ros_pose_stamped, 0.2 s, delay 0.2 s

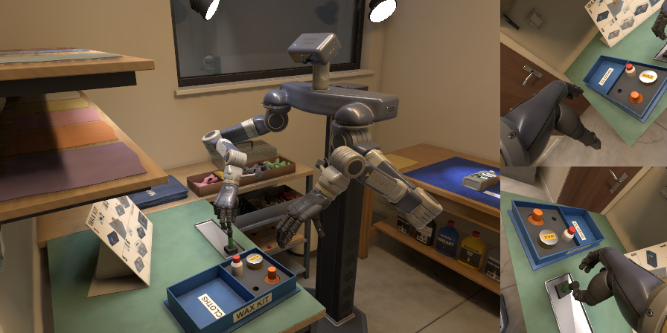R 430 -14 931, 0 0 -100, 78 62 0, 42, tips 15 18 124, 24 75 125, 6 76 125, -10 40 66, -21 39 59. L 417 360 1063, 0 0 -100, -94 33 0, 96, tips 15 12 123, 21 -106 124, 4 -106 125, -13 -107 122, -28 -104 102. Base. Camera 955 988 1576, -49 -80 -35, -85 53 -3
right_pose: {position: {x: 0.4300, y: -0.0145, z: 0.9308}, orientation: {x: 0.434, y: 0.901, z: 0.002, w: 0.000}}
right_gripper: {position: 0.0422}
right_thumb: {thumb_x: 0.0148, thumb_y: 0.0180, thumb_z: 0.1245}
right_index: {index_x: 0.0236, index_y: 0.0748, index_z: 0.1253}
right_middle: {middle_x: 0.0064, middle_y: 0.0755, middle_z: 0.1250}
right_ring: {ring_x: -0.0103, ring_y: 0.0405, ring_z: 0.0658}
right_little: {little_x: -0.0214, little_y: 0.0393, little_z: 0.0592}
left_pose: {position: {x: 0.4169, y: 0.3604, z: 1.0625}, orientation: {x: -0.577, y: 0.817, z: 0.000, w: 0.001}}
left_gripper: {position: 0.0960}
left_thumb: {thumb_x: 0.0151, thumb_y: 0.0120, thumb_z: 0.1231}
left_index: {index_x: 0.0211, index_y: -0.1057, index_z: 0.1242}
left_middle: {middle_x: 0.0040, middle_y: -0.1062, middle_z: 0.1253}
left_ring: {ring_x: -0.0125, ring_y: -0.1069, ring_z: 0.1216}
left_little: {little_x: -0.0281, little_y: -0.1044, little_z: 0.1022}
base: {forward: 0.0000, left: 0.0000, turn_left: 0.000}

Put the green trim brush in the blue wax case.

right_pose: {position: {x: 0.4305, y: -0.0242, z: 0.8749}, orientation: {x: 0.440, y: 0.898, z: 0.001, w: 0.000}}
right_gripper: {position: 0.0417}
right_thumb: {thumb_x: 0.0144, thumb_y: 0.0186, thumb_z: 0.1245}
right_middle: {middle_x: 0.0059, middle_y: 0.0751, middle_z: 0.1250}
right_little: {little_x: -0.0218, little_y: 0.0396, little_z: 0.0592}
left_pose: {position: {x: 0.4172, y: 0.3606, z: 1.0623}, orientation: {x: -0.577, y: 0.817, z: 0.000, w: 0.001}}
